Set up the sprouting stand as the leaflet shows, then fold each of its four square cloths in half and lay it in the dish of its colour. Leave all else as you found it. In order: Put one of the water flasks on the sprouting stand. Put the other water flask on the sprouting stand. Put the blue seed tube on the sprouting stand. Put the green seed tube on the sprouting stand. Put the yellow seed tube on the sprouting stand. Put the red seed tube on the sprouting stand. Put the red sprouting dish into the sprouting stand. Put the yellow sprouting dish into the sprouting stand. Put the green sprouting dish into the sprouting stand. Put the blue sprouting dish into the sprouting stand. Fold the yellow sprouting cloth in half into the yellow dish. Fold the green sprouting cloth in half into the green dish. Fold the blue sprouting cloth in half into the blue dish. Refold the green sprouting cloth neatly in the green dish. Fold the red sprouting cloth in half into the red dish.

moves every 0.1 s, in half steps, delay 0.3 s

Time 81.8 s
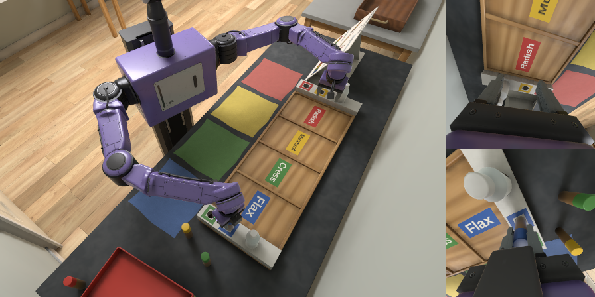C556 R496724327500600500423500436027e415671351 L602705458513597522414500550068e559665520

R500516500
R498514499
R498512499
R498510499
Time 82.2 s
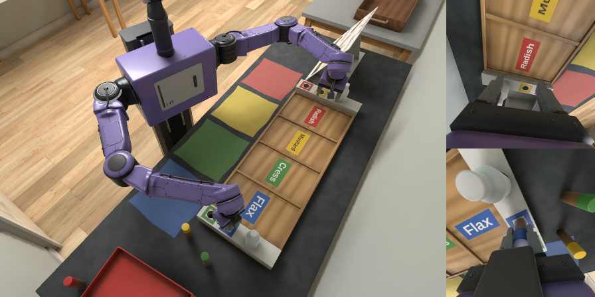C556 R496726327500600500423500436027e415672351 L602705458513597522414500550068e559665520

hold
hold
hold
R500502500500500500523
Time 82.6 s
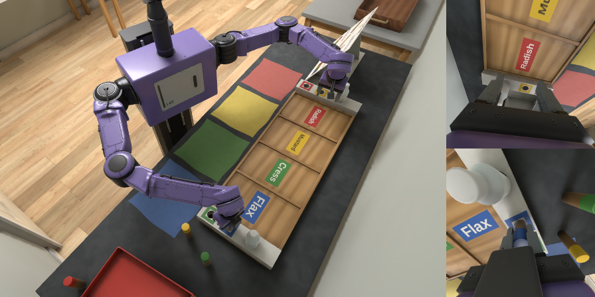C556 R496728327500600500423500436027e415673351 L602705458513597522414500550068e559665520

hold
hold
hold
hold
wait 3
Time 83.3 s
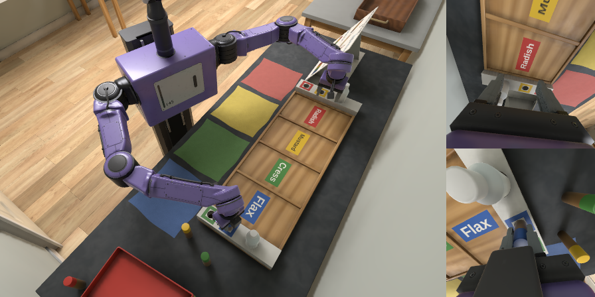C556 R496729327500600500423500436042e415673351 L602705458513597522414500550068e559665520

R499490502
R500466500
R500444500e502480499
R500428500
R499430502
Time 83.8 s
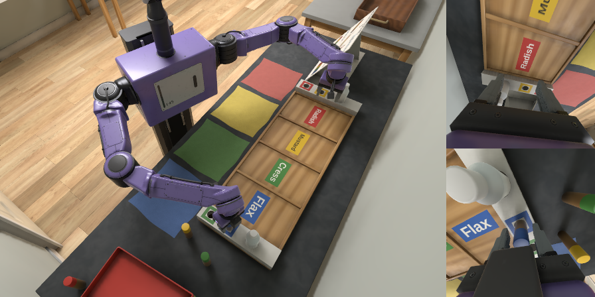C556 R496728327500600500423500436050e415673351 L602705458513597522414500550068e559665520

R500440500
R500458500
R500476500
hold
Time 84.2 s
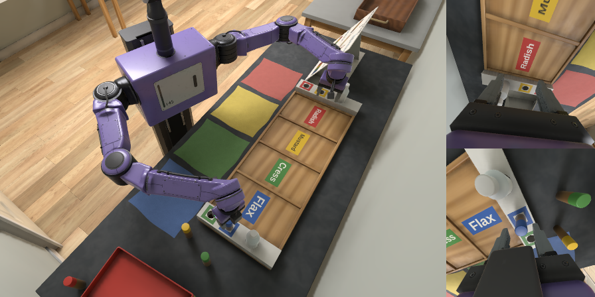C556 R496717327500600500424500436050e415669351 L602705458513597522414500550068e559665520

hold
hold
R491500487
R482500475
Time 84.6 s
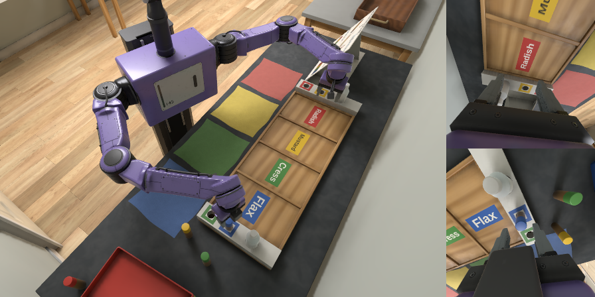C556 R496713327500600500423500436050e415666351 L602705458513597522414500550068e559665520

R470500457
R461502444e479506492
R452502431e479510494
R445504425e475510493
R444502423500498500500e479508494
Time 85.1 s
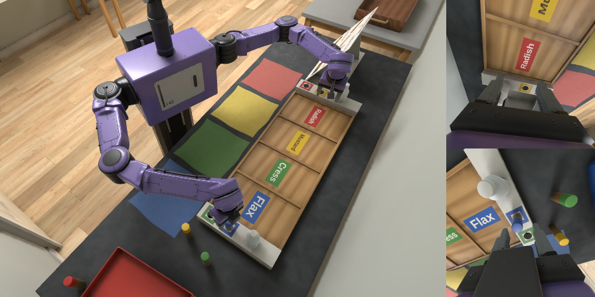C556 R494713324500600500424500436050e414666350 L602705458513597522414500550068e559665520

R444502423
R449504428
R455504436500500500503
R465502451
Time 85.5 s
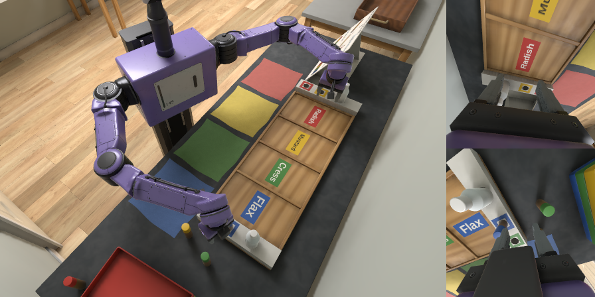C556 R486714312500600500424500436050e410667349 L602705458513597522414500550068e559665520

R474500464
R485500479
hold
hold
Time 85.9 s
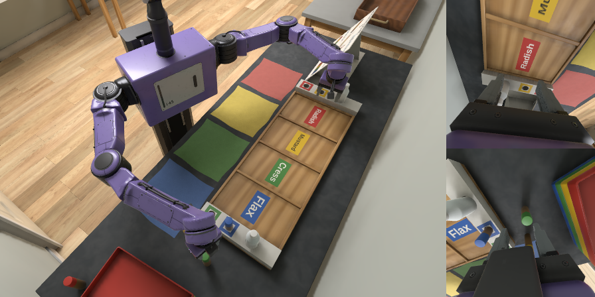C556 R478714302500600501424501435053e409667349 L602705458513597522414500550068e559665520

hold
hold
R500520500500500500497
R500540500
R500558500e498530501
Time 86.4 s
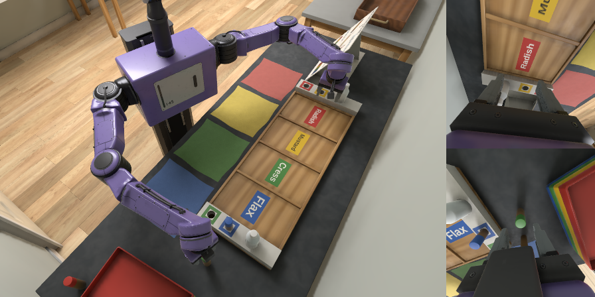C556 R476714299500600500424500435053e409667349 L602705458513597522414500550068e559665520

R500562500499500502500e501532502
R500562500e503534503
R500560500
R500552500498500499497
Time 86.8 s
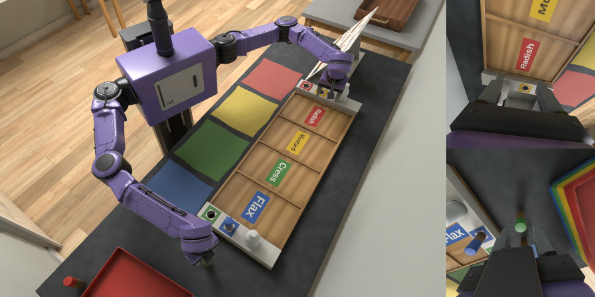C556 R476720299500600500424500435050e409669349 L602705458513597522414500550068e559665520

R501542498498500499497
R500526500
hold
hold
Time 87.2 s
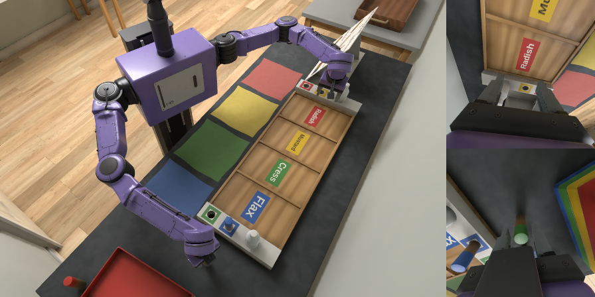C556 R476730299499600500424500435047e410674349 L602705458513597522414500550068e559665520

hold
hold
R500500500500500500460
R500500500500500500460
R500500500500500500473
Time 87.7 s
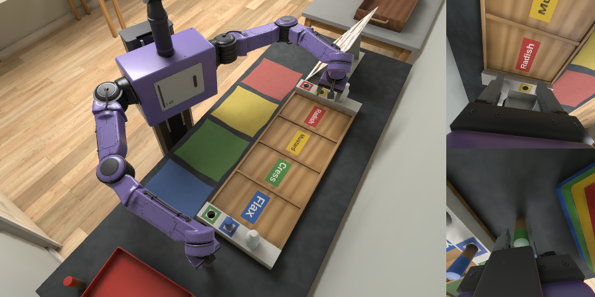C556 R476732299500600500424499435047e409675350 L602705458513597522414500550068e559665520

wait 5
R498488499
R498476499
R500456500
R500440500
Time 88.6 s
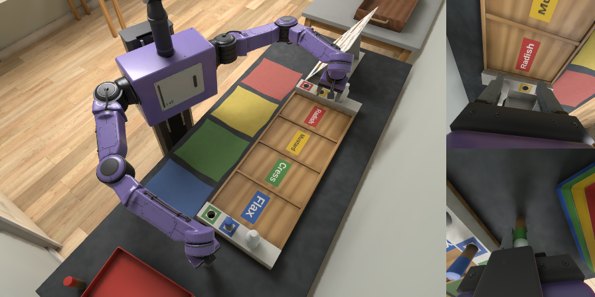C556 R476732299500600500424499435027e409675350 L602705458513597522414500550068e559665520

R501428502
R501420504e498470499
R500422515e492474498
R501426527
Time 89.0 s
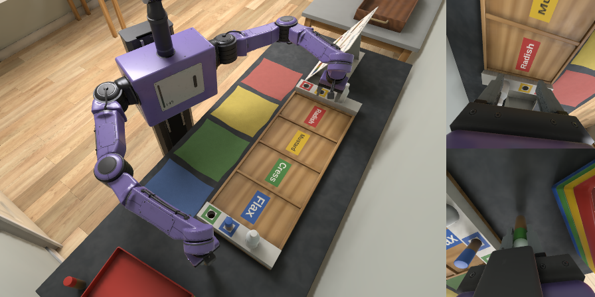C556 R476725299500600499424499435027e409673349 L602705458513597522414500550068e559665520

R502442546
R504458563
R505478576
R505490582
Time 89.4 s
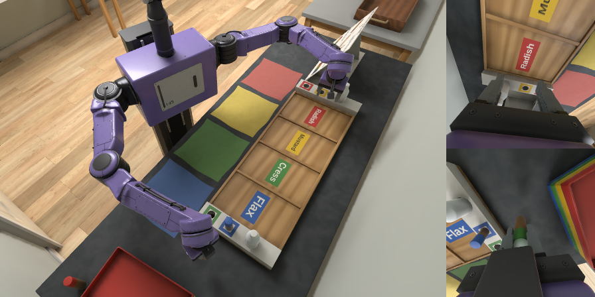C556 R476713301500600499424499435027e408668349 L602705458513597522414500550068e559665520

R507498585e472500495
R507500585
R507500585
R507500585502502501500
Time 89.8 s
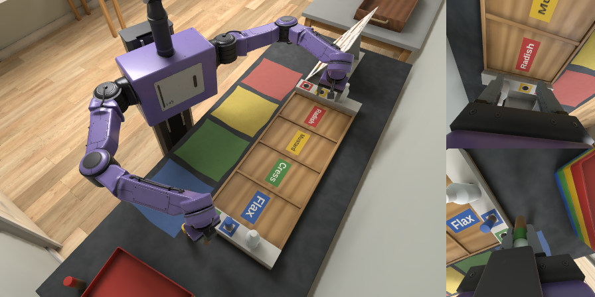C556 R477709313500600499424499435027e402665348 L602705458513597522414500550068e559665520

R507502585
R505508582e490498499
R503522565e490510499
R502534548e494520498
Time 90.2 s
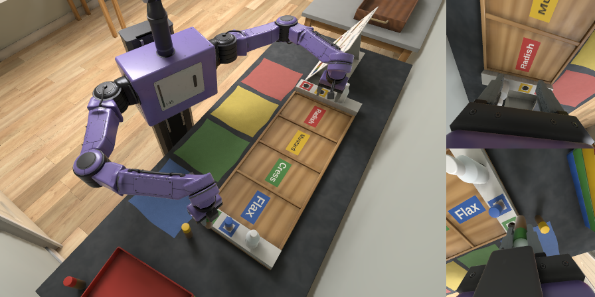C556 R478709326500600499424499435027e398664347 L602705458513597522413500550068e559664520

R501538527
R501532513
hold
hold
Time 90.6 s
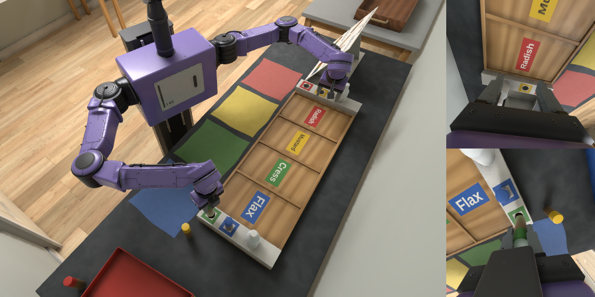C556 R479712337499600499423499436027e396665347 L602705458513597522414500550068e559665520

hold
hold
R500502500
R500504500
R499508502
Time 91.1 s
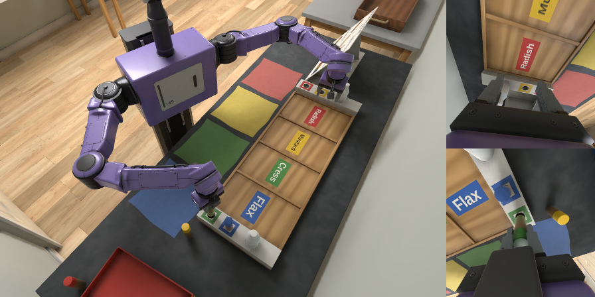C556 R479716338499600500423499436027e396667347 L602705458513597522414500550068e559665520

R499512502
R499514502
R498514501
R498514499
R500514500
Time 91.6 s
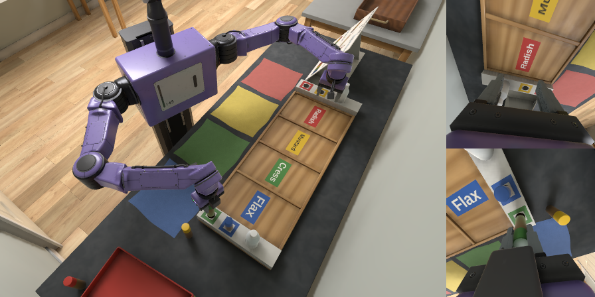C556 R479717338499600500423499436027e396667347 L602705458513597522414500550068e559665520

R500516500
R500516500
R500516500
R500514500
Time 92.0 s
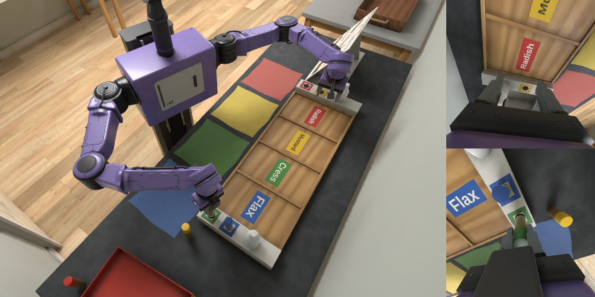C556 R479719338499600500423499436027e396668347 L602705458513597522414500550068e559665520

R500514500
R499514502e496514501
R499516502
R500516500
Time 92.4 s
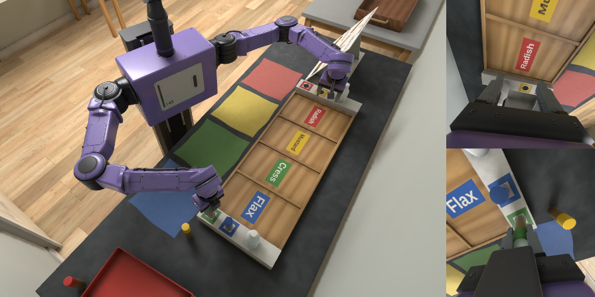C556 R479722338499600500423499436027e396669347 L602705458513597522414500550068e559665520

R498514499
R500514500
R500514500
R500516500
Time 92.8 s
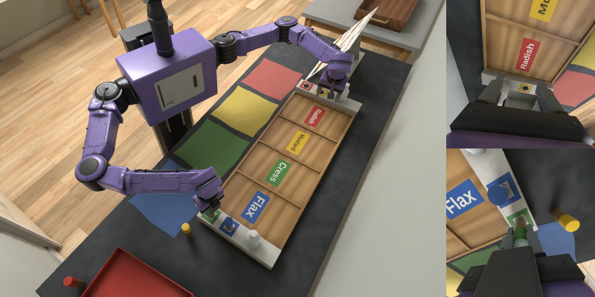C556 R479724338500600500423499436027e396671347 L602705458513597522414500550068e559665520

R500514500
R500512500
R500510500
hold
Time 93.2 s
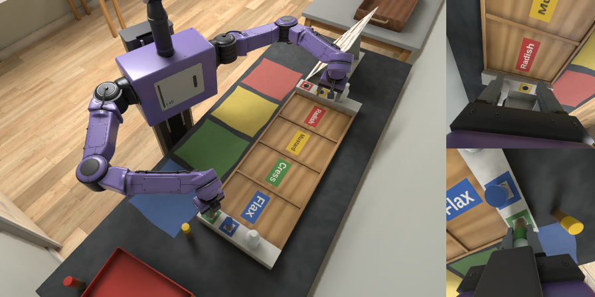C556 R479727338499600500423499436027e396672347 L602705458513597522414500550068e559665520

hold
hold
R498504499500500500523
hold
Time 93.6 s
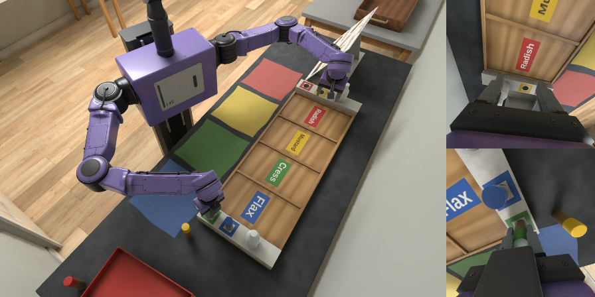C556 R479728338499600500423499436027e396673347 L602705458513597522414500550068e559665520

hold
R500500500
R499488502
R499464502e498490499
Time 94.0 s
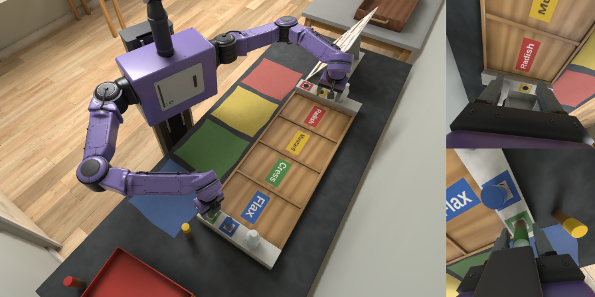C556 R479729338499600500423499436050e396673347 L602705458513597522414500550068e559665520

R500442500
R500428500
R500430500
R500440500
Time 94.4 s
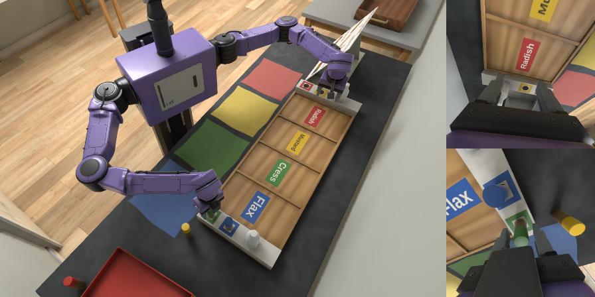C556 R479726338500600500423499436050e396673347 L602705458513597522414500550068e559665520

R500458500
R500476500
hold
hold
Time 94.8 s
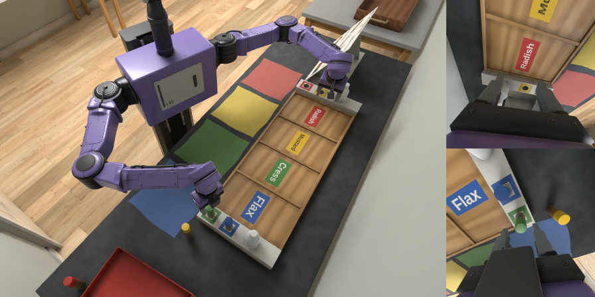C556 R479715338500600499423499436050e396667347 L602705458513597522414500550068e559665520

hold
R490498497499502498500 L489500487496496501500
R479496494497502497500e476508498 L479500472493492502500
R464494488495506497500 L461498450487488503500
R452494485493506496500 L450496433484486504500
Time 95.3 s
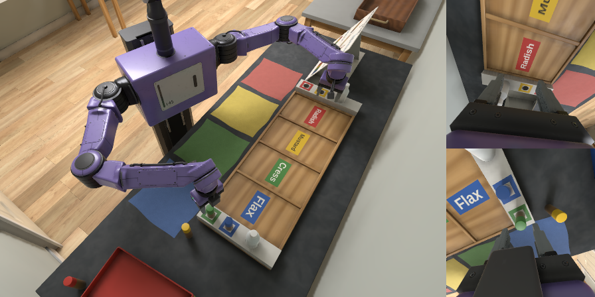C556 R479713338499600500423499436050e396665347 L602705458513597522414500550068e559665520

R441494482491510496500 L437496419480484505500
R435492481491510494500 L430496411478482506500
R433490480489510493500e448496503 L429496409476480506500e513508468
R432490482491510494500e425504511 L428496406476480506500
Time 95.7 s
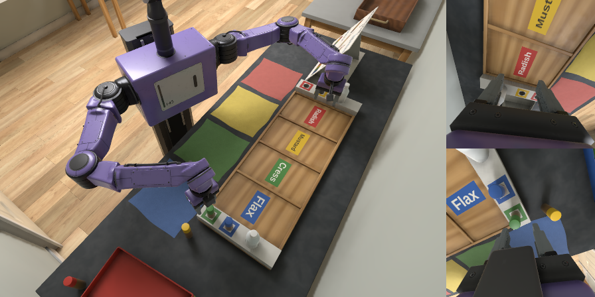C556 R475713337501600497422499437050e391666347 L597705451511598518411501545068e560665518

R430490482489510495500e426506513 L428498404476480506500
R431490480489512493500 L428498404476480506500
R431492480489512495500 L428496404475480508500
R431490480489512493500 L426496404475480508500
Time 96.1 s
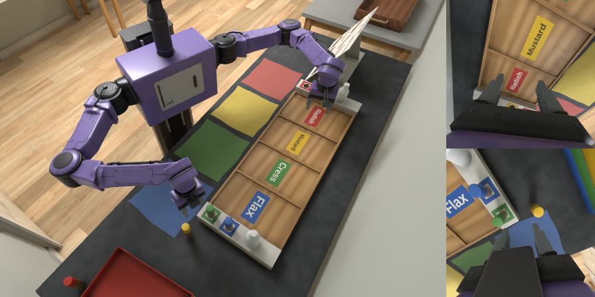C556 R464711334504600491419499442050e379666348 L586704437506600506407504535068e562665513

R431490480491510496500e449498520 L426494406475480508500e510516455
R431490480491510496500 L426496406476480506500e508520453
R431490480491510496500 L425496408476480506500
R431492478489510493500 L425496410476480506500
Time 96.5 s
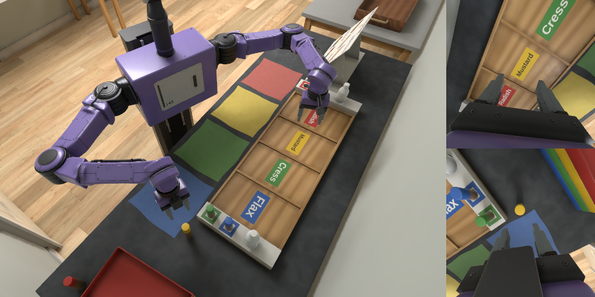C556 R453710331507599485415498448050e367666351 L575704422503600494403504524068e564666506

R432492476489512493500 L422494411474480505500
R432494476489512493500 L420494412474480505500
R432494474489512493500 L417496416476482506500
R433494472489512493500 L416496418478486506500e499528442
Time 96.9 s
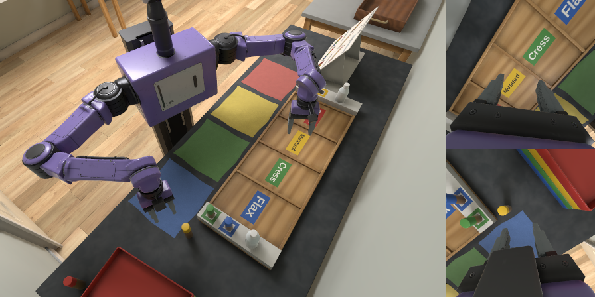C556 R442708327509597479412498452050e355666357 L563703407501598481401503512068e565669498

R433494470489510495500 L413496421480492505500
R433496470489510495500 L413496423482500504500
R434498468489510495500 L410498424485504502500
R435498466489512495500 L409498428487508501500
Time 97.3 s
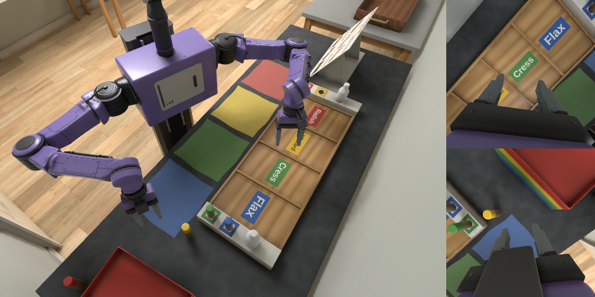C556 R431707323512595472409499459050e345666364 L549703393500595469400501502068e565672489

R435498464489510495500 L407498430487508501500
R435500464488510497500 L406496434487508501500
R436502462488510497500 L403496435487508501500e475514421
R437502463488510497500 L402496439487508501500e472516424
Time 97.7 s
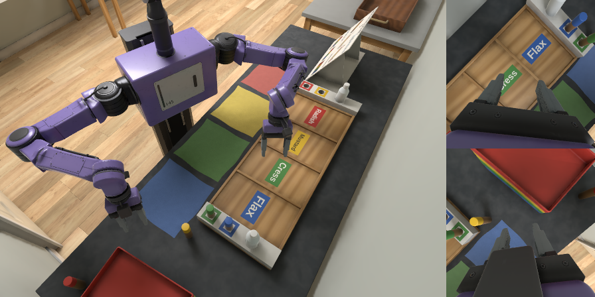C556 R420706318513593466407500464050e337665371 L535702380499592461400499502068e564675478

R439502459486510496500 L402500439487508501500e467518423
R439502457486508496500 L402500439487508501500
R439504457488508499500 L402500439487508501500
R439506457488508499500 L402500439487508501500
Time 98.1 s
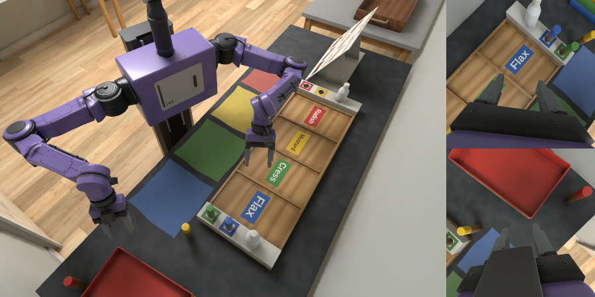C556 R410707312513590459405500469050e332666378 L520702370496589455400499507068e561677465

R441506455488510499500 L403502437485508502500
R444506452488510497500 L403504435485510502500
R444506452488510497500 L406506434487508503500
R444508452488508497500 L408508434491506502496e437512432
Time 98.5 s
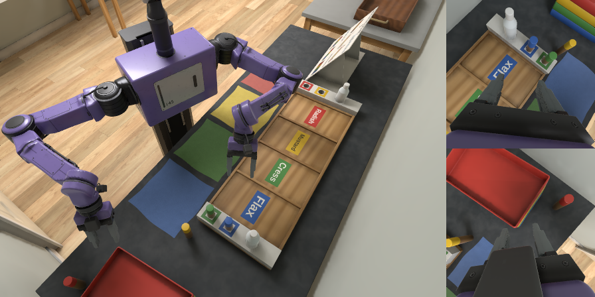C556 R400707305512587453404499474050e328666383 L504702360494586450401500511068e554678453

R444508452486508496500 L410512433494504500500
R442508452486508496500e494496515 L411516431496502499494
R444508452486510496500e497494512 L416520428
R444506452488510499503 L418522427498500499496
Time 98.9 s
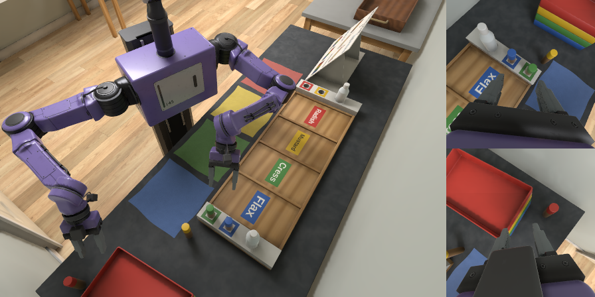C556 R391708297511584447402499479050e327666387 L489703349491583444401499516066e546680442

R444508452488510499500 L423526424
R444506452488508499500 L427528425
R449508458488508497500 L434528429
R454504463490508497500 L442526437500500500496
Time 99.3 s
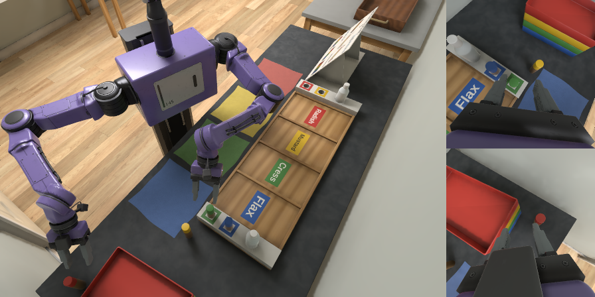C556 R382710289509580440401500484053e326665389 L474706338491582444401500516056e533680431

R466504472492506498500 L455520451
R477502479494504498500 L469514467
R487500488 L484508481
hold
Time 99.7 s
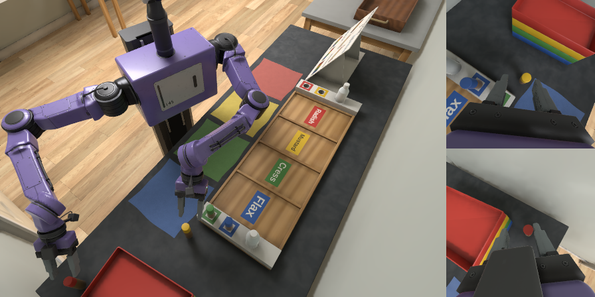C556 R373711282507576435401500489053e326666389 L463710326491582444401500516052e518680423

hold
R500500500
hold
hold
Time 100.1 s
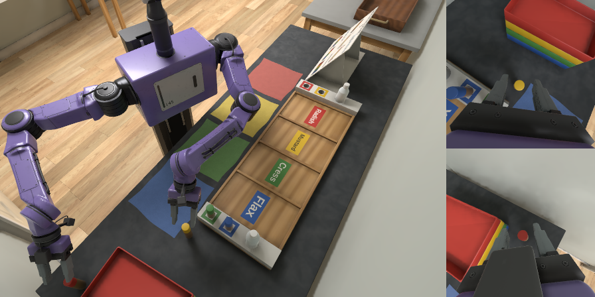C556 R370712279507574433400500490053e326666389 L459712322491582444401500516052e512679421

R502508499 L501506498498496499500
R502514499500500500497 L499514496498492499500
R503526495 L499524496500486500500
R502536492 L500532494500482500500
R503544490 L498540493500476500500
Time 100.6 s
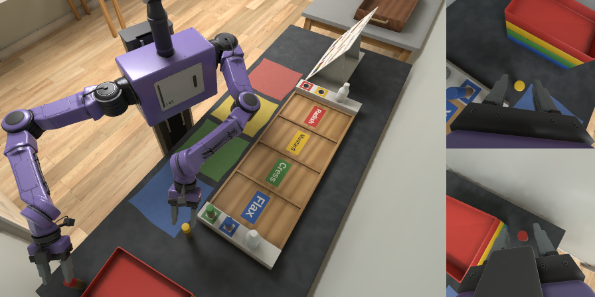C556 R370712279507574433400500490052e326666389 L459712321491582443401500515052e512680421

R503548490 L498544493500476500496
R502550492 L500548494500480500500
R501550496500500500497 L499548498500488500500
R501548498 L501544498
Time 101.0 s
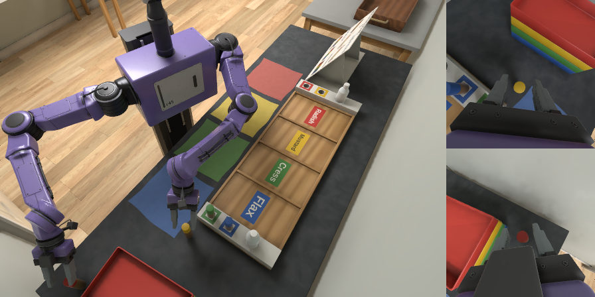C556 R371718278507574433400500490050e326666387 L459718320497582443400500505050e509681420

R502540501 L500538500
R502532501 L500530500
R502522501 L500520500500500500497
L500512500500500500497
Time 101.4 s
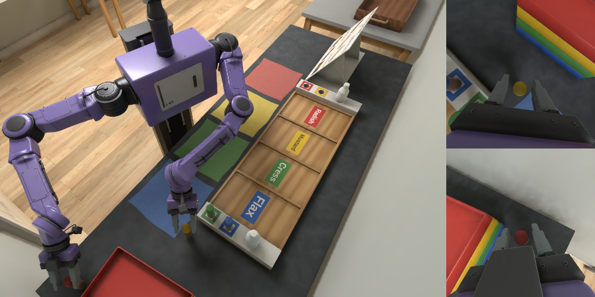C556 R371726277507574433400500490047e327666385 L458725319501582443400500498048e506684420

hold
hold
hold
R499500502500500500460 L499500502500500500460
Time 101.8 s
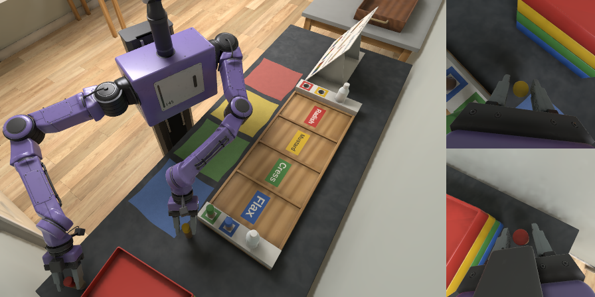C556 R371730277507574433400500490047e328667384 L458729319501582443400500498045e505686420

R500500500500500500460 L499500502500500500460
R500500500500500500460 L499500502500500500490
R500500500500500500490 L500500500500500500490
R500500500500500500490 L500500500500500500490
